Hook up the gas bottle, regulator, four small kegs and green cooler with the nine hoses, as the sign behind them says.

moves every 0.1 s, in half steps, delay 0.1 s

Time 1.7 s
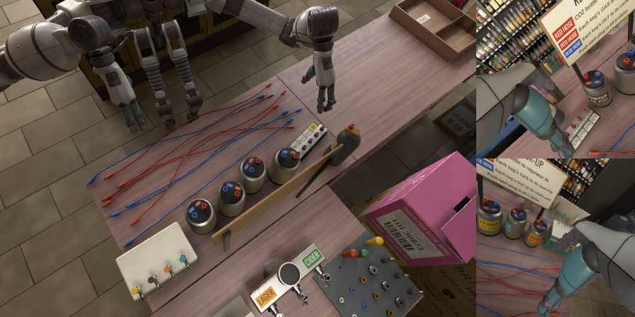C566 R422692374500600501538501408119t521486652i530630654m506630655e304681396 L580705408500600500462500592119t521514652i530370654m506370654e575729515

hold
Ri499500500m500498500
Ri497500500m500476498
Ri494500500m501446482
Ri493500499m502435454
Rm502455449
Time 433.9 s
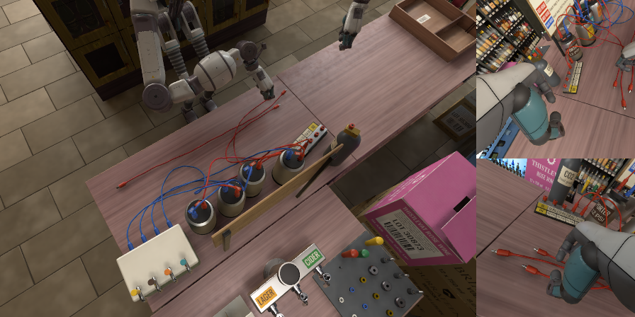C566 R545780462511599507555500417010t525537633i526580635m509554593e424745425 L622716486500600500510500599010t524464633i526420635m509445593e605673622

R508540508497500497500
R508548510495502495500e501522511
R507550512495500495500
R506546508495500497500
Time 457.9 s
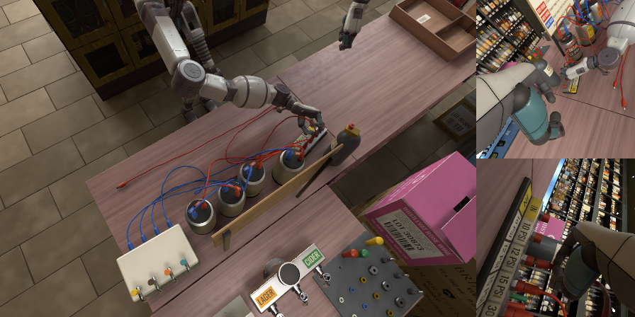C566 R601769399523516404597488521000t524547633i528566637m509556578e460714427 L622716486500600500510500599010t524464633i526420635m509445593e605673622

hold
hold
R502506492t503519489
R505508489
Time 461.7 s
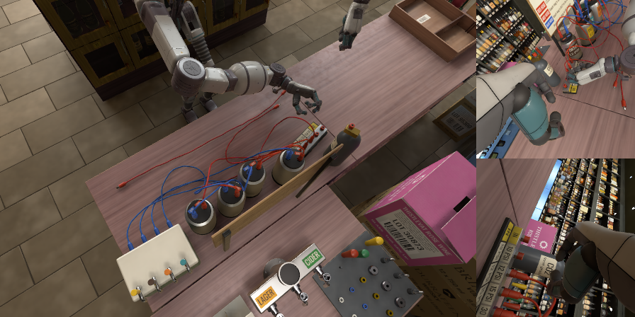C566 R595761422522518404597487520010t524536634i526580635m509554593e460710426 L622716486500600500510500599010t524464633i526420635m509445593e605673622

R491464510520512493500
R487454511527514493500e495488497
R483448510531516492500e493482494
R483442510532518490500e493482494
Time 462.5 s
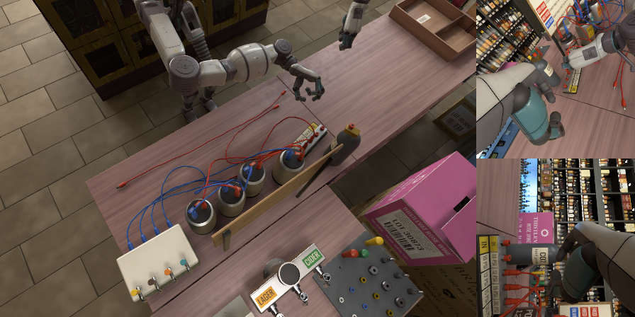C566 R588742427506555417595471488010t524536634i526580635m509554593e457705424 L622716486500600500510500599010t524464633i526420635m509445593e605673622

R471470515533518492500
R466484518531518492500
R462494519532518490500
R458504520532518490500e479520493
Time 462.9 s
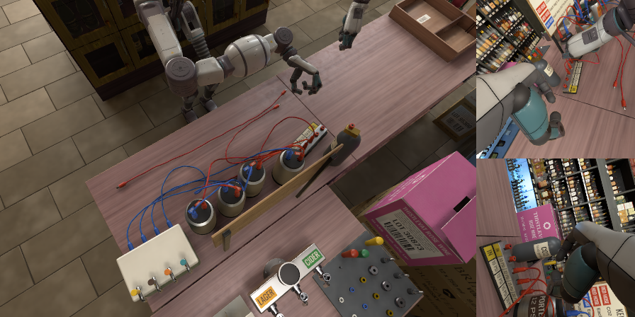C566 R582738431502571429591470472010t524536634i526580635m509554593e455707424 L622716486500600500510500599010t524464633i526420635m509445593e605673622

R457508522533518492500
R455510523533518492500
R455512521533518492500
R455514521531518492500
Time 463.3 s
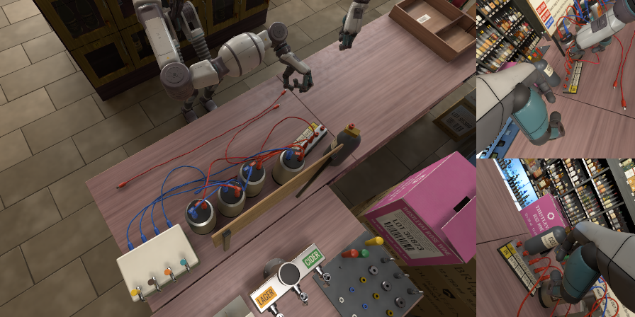C566 R573741437500586448584472454010t524536634i526580635m509554593e450712422 L622716486500600500510500599010t524464633i526420635m509445593e605673622

R457514522532518490500
R458520520534518490500e469538498
R460524518533518492500
R463530515533518492500
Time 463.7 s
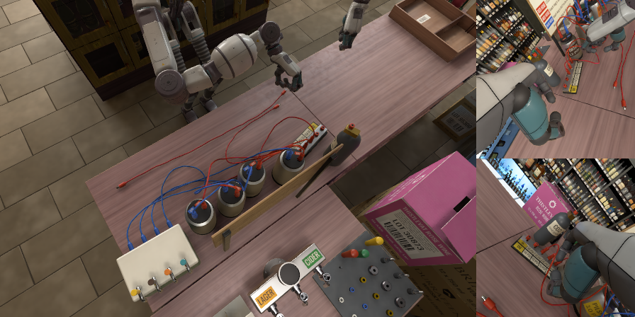C566 R564745442502595470575479438010t524536634i526580635m509554593e444721422 L622716486500600500510500599010t524464633i526420635m509445593e605673622

R467538514533518492500
R470542511533518492500
R470544511532516490500
R473550509529514491500e459550508
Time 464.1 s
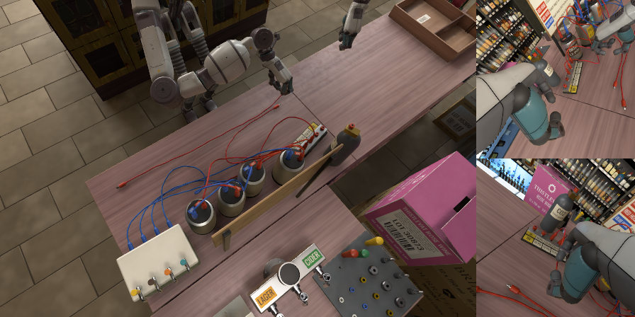C566 R557753446506600493565491425010t524536634i526580635m509554593e437732423 L622716486500600500510500599010t524464633i526420635m509445593e605673622

R477558508524512494500e463546509
R486566505516510496500e468546512
R493576504509506496500e472546513
R497576503e476538512
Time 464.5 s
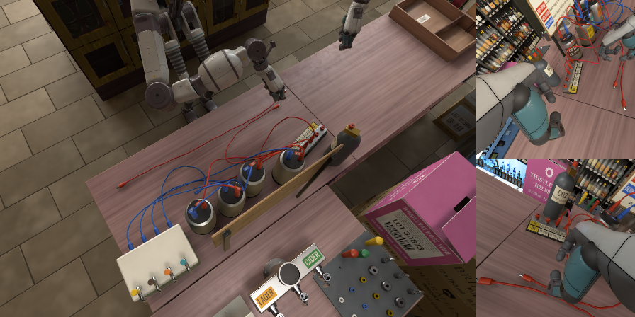C566 R553765448511599507558499419010t524536634i526580635m509554593e429742425 L622716486500600500510500599010t524464633i526420635m509445593e605673622

R498568501502500501500
R500548500
R500534500
hold
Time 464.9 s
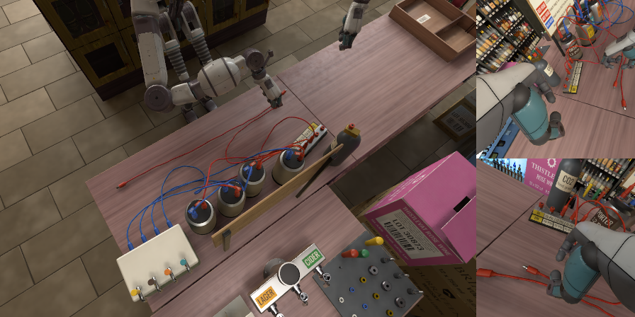C566 R553778449511599508558501419010t524536634i526580635m509554593e425749427 L622716486500600500510500599010t524464633i526420635m509445593e605673622

R500504500
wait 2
R507508504t500498500i500502500
R514518510
R525532517
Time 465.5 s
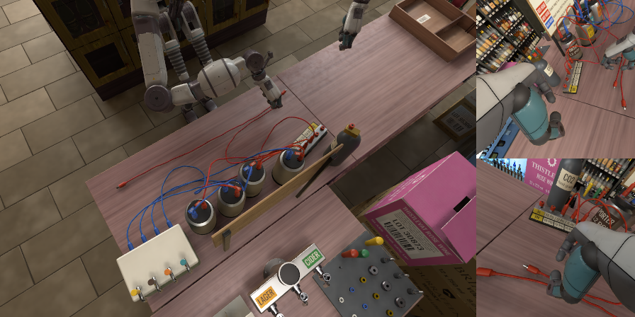C566 R554780449511599508558500419012t524535634i526581635m509554593e426751428 L622716486500600500510500599010t524464633i526420635m509445593e605673622

R532538521501500498500e525516515
R535544524
R533542523
R523538516
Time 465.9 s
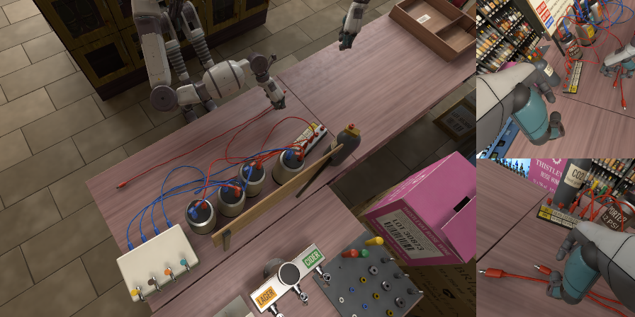C566 R559787453511599509558500419013t524534634i526582635m509554593e430754431 L622716486500600500510500599010t524464633i526420635m509445593e605673622

R512532509
R505528503
R502524501
R504516493
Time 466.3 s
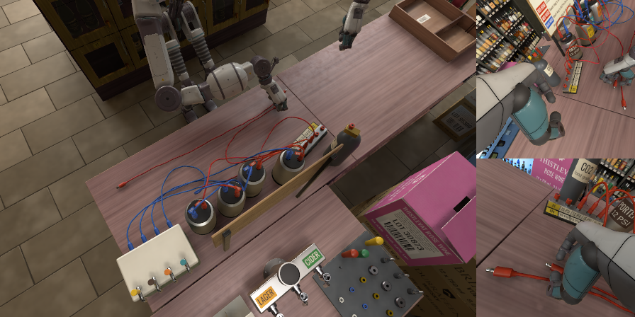C566 R563795455511599509558500419013t524534634i526582635m509554593e433758434 L622716486500600500510500599010t524464633i526420635m509445593e605673622

R510508486e502496499
R514504477500506500500e509494498
R514504471500512500500e512496501
R506506470500512500500
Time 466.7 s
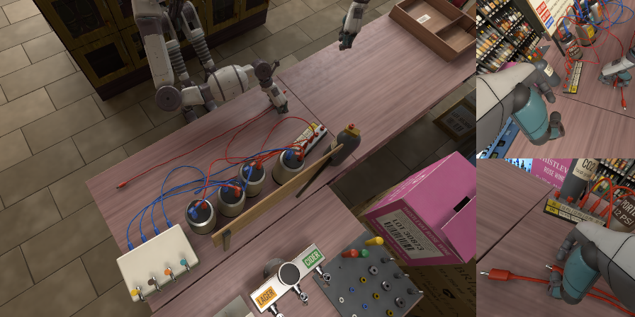C566 R564797453511599508557500418013t524534634i526582635m509554593e433758434 L622716486500600500510500599010t524464633i526420635m509445593e605673622

R495502472498508499500
R482502475498506499500
R477500477500506500500
R479502484
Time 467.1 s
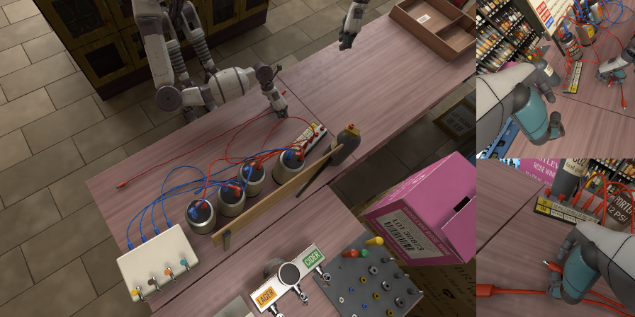C566 R564798447512599507552500414013t524534634i526582635m509554593e432758434 L622716486500600500510500599010t524464633i526420635m509445593e605673622

R486500490500502500500
R493500494
R497500497
hold
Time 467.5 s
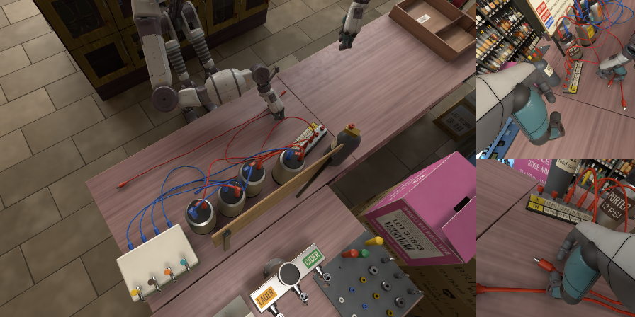C566 R560798444512599507550500413013t524534634i526582635m509554593e429758433 L622716486500600500510500599010t524464633i526420635m509445593e605673622

hold
hold
R498502501500502500500
R496502501500504500500
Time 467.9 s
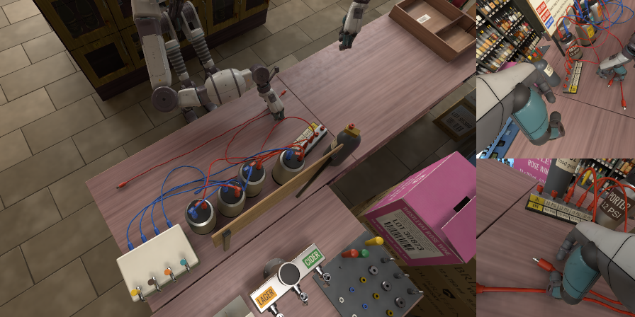C566 R560798444512599507550500413013t524534634i526582635m509554593e429758433 L622716486500600500510500599010t524464633i526420635m509445593e605673622

R495502503500504500500
R496502501500504500500
R496502501
hold
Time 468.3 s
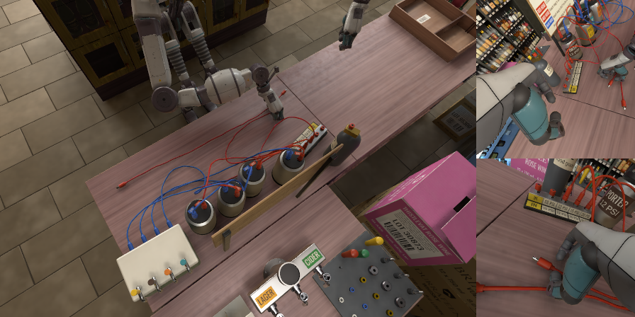C566 R559798444513599507547500412013t525534633i526582635m509554593e429759434 L622716486500600500510500599010t524464633i526420635m509445593e605673622

hold
hold
Rt499504500i500496500
Rt499505500i500495500
Ri501495500
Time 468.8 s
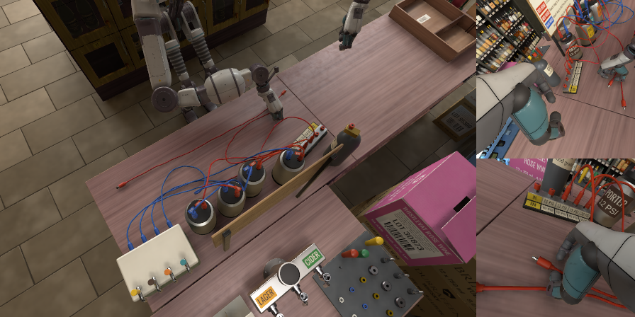C566 R559798444512599507547500412010t524536634i526580635m509554593e429759434 L622716486500600500510500599010t524464633i526420635m509445593e605673622

Ri501495500
Ri500495500
Rt500502500i500495500
Rt500503500i500495500
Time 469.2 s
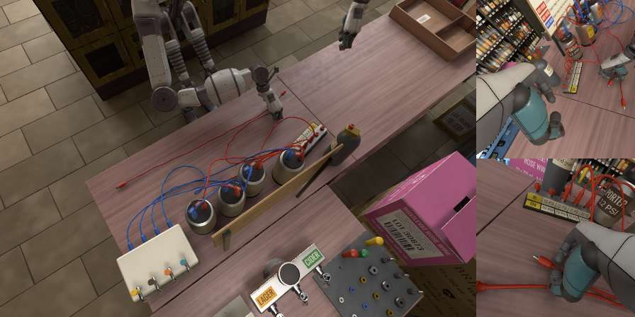C566 R559798444512599507547500412004t524539634i527574636m509554593e429759434 L622716486500600500510500599010t524464633i526420635m509445593e605673622

Rt500504500i501495500
Rt500504500i501495500
Rt500504500i501495500
Rt500505499i500495499
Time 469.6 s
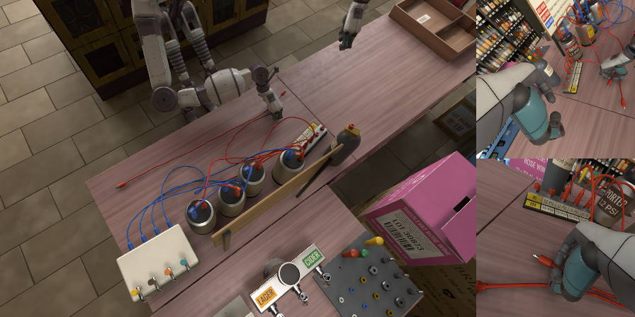C566 R559798444512599507547500412000t524543634i528568636m509554593e429759434 L622716486500600500510500599010t524464633i526420635m509445593e605673622

Rt500505499i500500499
Rt500501499i500499499
Rt501507496i502492496m500500498
Rt502514492i503485491m500499496
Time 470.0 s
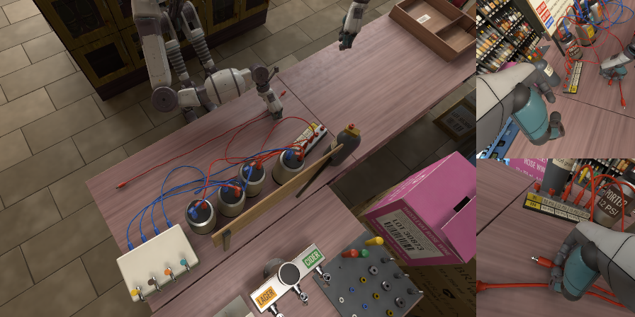C566 R559798444512599507547500412000t524545634i527568636m509554593e429759434 L622716486500600500510500599010t524464633i526420635m509445593e605673622

Rt502517491i503483490
R500498500t501512494i502488493m500500496
R500496500t501508497i501492496m500500496
R500490500m500500496e503490495
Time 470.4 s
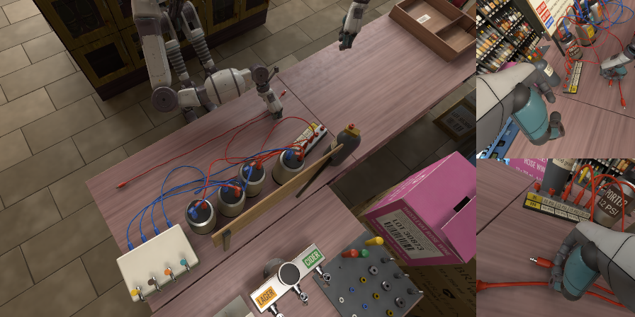C566 R559798444512599507547500412000t525546632i528564635m509553589e428759434 L622716486500600500510500599010t524464633i526420635m509445593e605673622

R500480500m500500496e504486491
R498466499t501509496m500500496e504482491
R494454498m500500496
R493444496m500500496
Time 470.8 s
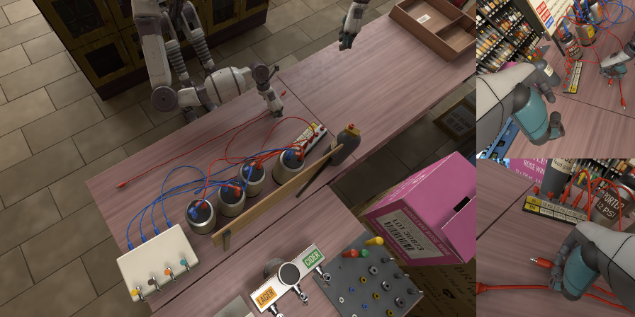C566 R559794444512599507547500412000t524546633i528564635m509554583e429757432 L622716486500600500510500599010t524464633i526420635m509445593e605673622

R491446496m500501497
R493454496
R495466497m500502499
R497480497e503484490
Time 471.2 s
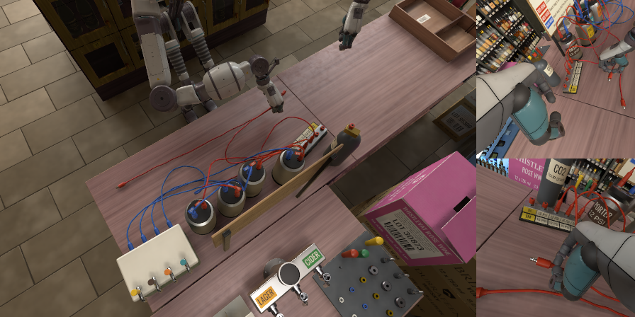C566 R557783444513599507547500412000t524546633i528564635m509554579e429753430 L622716486500600500510500599010t524464633i526420635m509445593e605673622

Re502488494
hold
hold
hold
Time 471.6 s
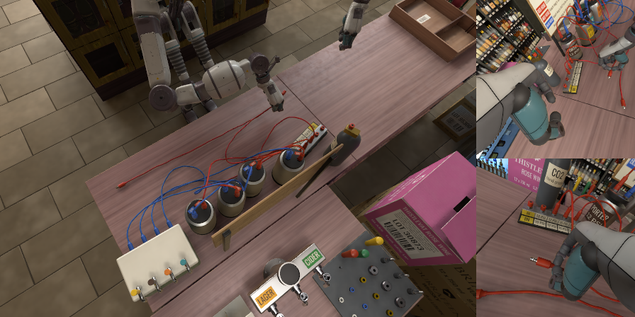C566 R557781443513599507547500412000t524546633i528564635m509556579e429751429 L622716486500600500510500599010t524464633i526420635m509445593e605673622

hold
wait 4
R502490499498498501500
R507478498493496504500
R513460497484492506500
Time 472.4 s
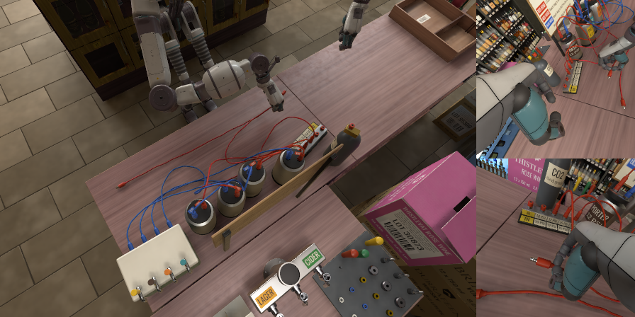C566 R557780443512599506548499412000t524546633i528564635m509556579e430749429 L622716486500600500510500599010t524464633i526420635m509445593e605673622

R519444499479488509500
R523428498473484509500e544440483
R526418496470482511500e546428481
R526414496468480512500e547426485
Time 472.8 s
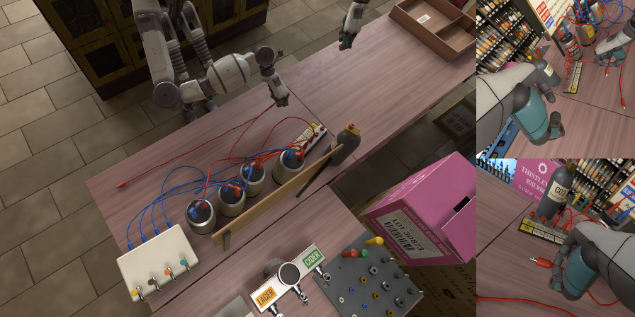C566 R560769442507600493555490417000t524546633i528564635m509556579e437742427 L622716486500600500510500599010t524464633i526420635m509445593e605673622

R526414496468480512500e546426489
R526416496468482512500e542426490
R526418496468482512500e537424491
R528418495468480512500
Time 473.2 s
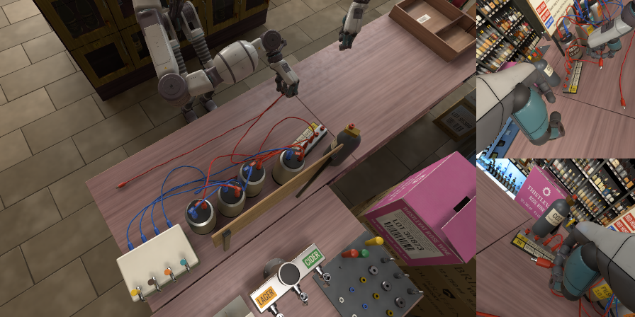C566 R565751440500596471567478429000t524546633i528564635m509556579e446727424 L622716486500600500510500599010t524464633i526420635m509445593e605673622

R531424494468480512500
R540436490468480512500
R549450486468482512500t501510496i502491495
R563468479468482510500e537444510
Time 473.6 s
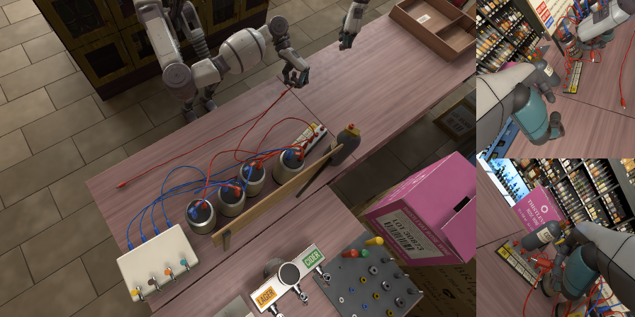C566 R573734437497584447580470448000t524546633i528564635m509556579e455709424 L622716486500600500510500599010t524464633i526420635m509445593e605673622

R574482476468480510500t501512494i502489493e540454514
R580490471466480512500t501513493i501487492e542468519
R582496472468480512500t502515492i503485491e542476521
R582502472468480510500t502517490i503483489e538476520
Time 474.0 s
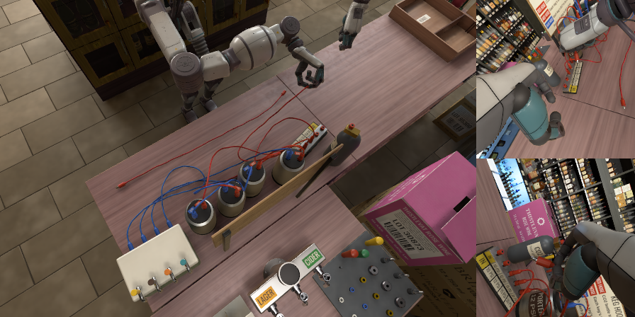C566 R587729431498572430587467464000t524547633i528564635m509556579e462703426 L622716486500600500510500599010t524464633i526420635m509445593e605673622

R580506471468478510500t503519489i504482488e534480519
R573518474468478510500e534492521
R568532476468478510500e528502520
R557554480468478510500e525514517
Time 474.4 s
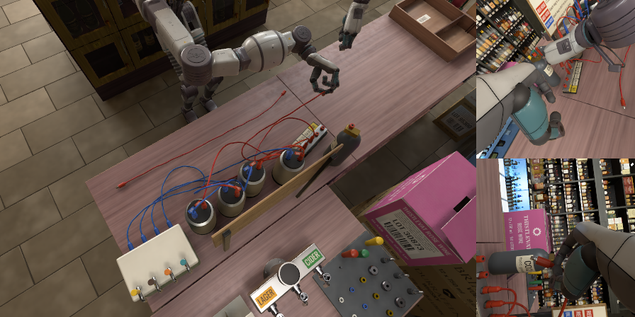C566 R603729425503554416594470484000t525547633i528564635m509556579e470698431 L622716486500600500510500599010t524464633i526420635m509445593e605673622

R548574482468478510500e521524516
R543584484468478510500e517532515
R539584485468478510500e520532518
R532582488473480509500e517536515
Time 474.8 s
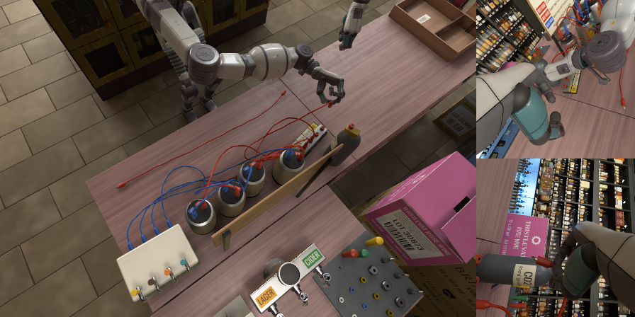C566 R615741420512534407597477504000t525547633i528564635m509556579e476702435 L622716486500600500510500599010t524464633i526420635m509445593e605673622

R528568489477484508500e515530514
R519552492484488506500
R512530495489492503500
R506516500495496503500
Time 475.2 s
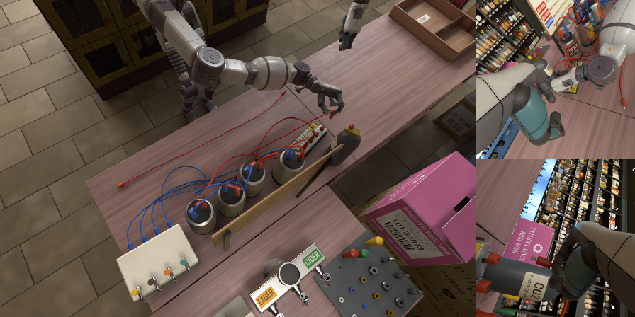C566 R621755417521517404597486519000t525547633i528564635m509556579e479709439 L622716486500600500510500599010t524464633i526420635m509445593e605673622

R502506501t502517491i503484489
Rt502515492i503486491
Rt501512494i502489493m500500499
Rt500509496i501491495
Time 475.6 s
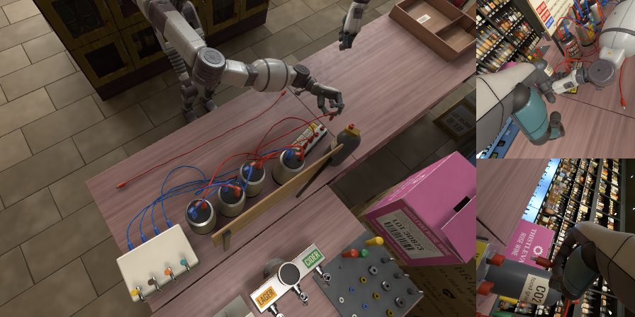C566 R622756417522516404597487520000t525547633i528564635m509556579e480709439 L622716486500600500510500599010t524464633i526420635m509445593e605673622

hold
Rt501509496
hold
Rm500500501
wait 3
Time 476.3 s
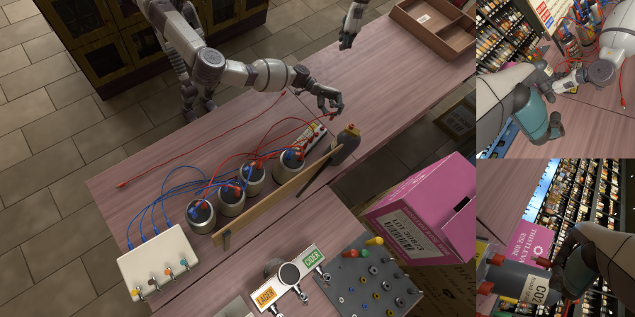C566 R622756417522516404597487520000t525547633i528564636m509556579e480709439 L622716486500600500510500599010t524464633i526420635m509445593e605673622

R495502495
R488506489498500501500
R479510478497500503500
R471514468497498505500e473494478
R461518459497500505500e469492475
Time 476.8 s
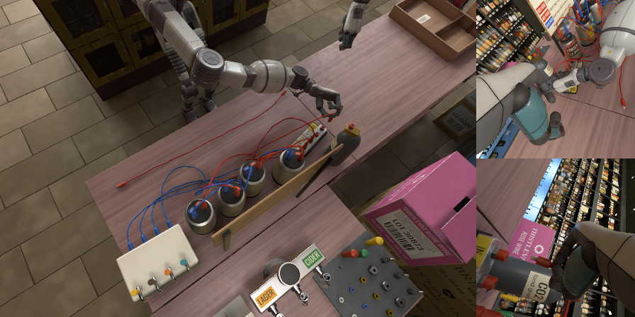C566 R620757415522515404597488520000t525547633i528564636m509556579e478710437 L622716486500600500510500599010t524464633i526420635m509445593e605673622

R460522456495500505500t501510495i502490494e467496477
R466524464497500505500i502491494
R474522473497500505500t501509495
R486516484
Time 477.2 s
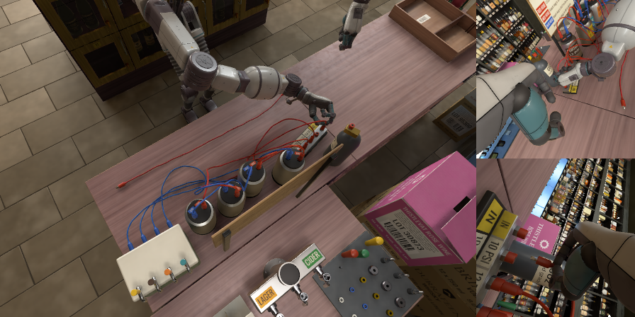C566 R612761407522513403597492521000t525547633i528564636m509556579e471709433 L622716486500600500510500599010t524464633i526420635m509445593e605673622

R494510492
R500504500t501509496
R500502500
hold
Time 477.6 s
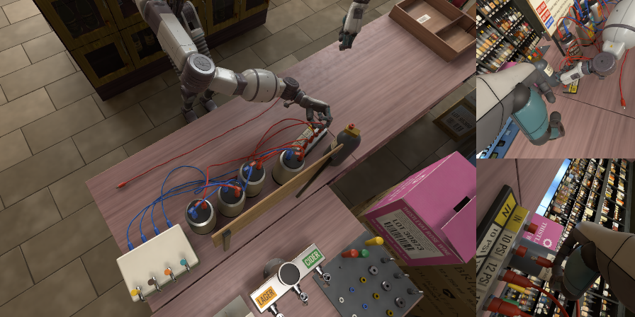C566 R610764404522512403598494521000t525547633i528564635m509556579e469710432 L622716486500600500510500599010t524464633i526420635m509445593e605673622

hold
hold
hold
hold
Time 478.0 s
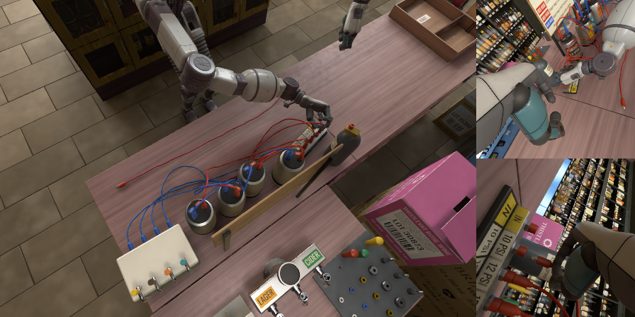C566 R610764404521512403598494521000t525547633i528564635m509556579e469710432 L622716486500600500510500599010t524464633i526420635m509445593e605673622

hold
hold
hold
hold
hold
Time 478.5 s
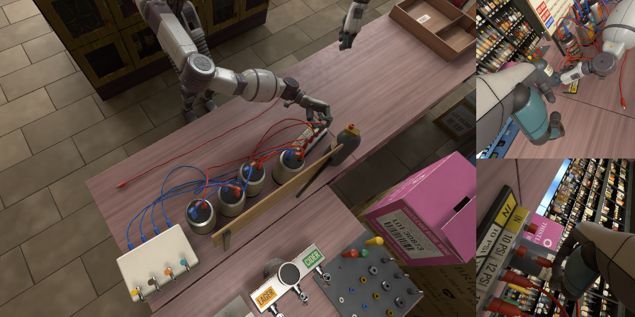C566 R610764404521512403598494521000t525547633i528564635m509556579e469710432 L622716486500600500510500599010t524464633i526420635m509445593e605673622

hold
hold
hold
hold
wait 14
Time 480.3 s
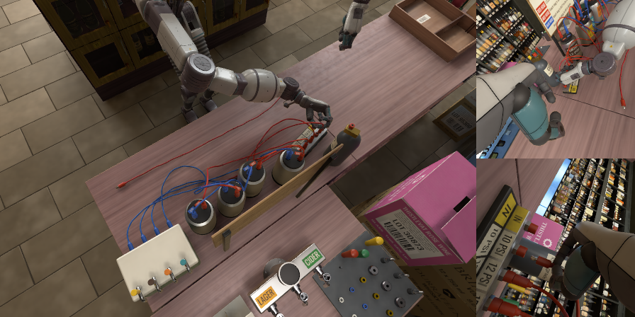C566 R610764404521512403598494521000t525547633i528564635m509556579e469710432 L622716486500600500510500599010t524464633i526420635m509445593e605673622

hold
hold
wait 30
R499504502
R501508504
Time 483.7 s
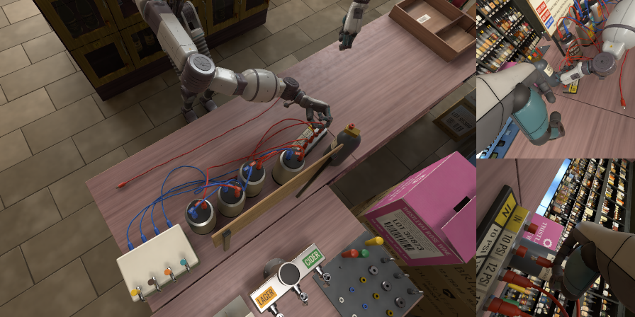C566 R610764404521512403598494521000t525547633i528564636m509556579e469710432 L622716486500600500510500599010t524464633i526420635m509445593e605673622

R500510506
R500510506
R500510506
R499508504
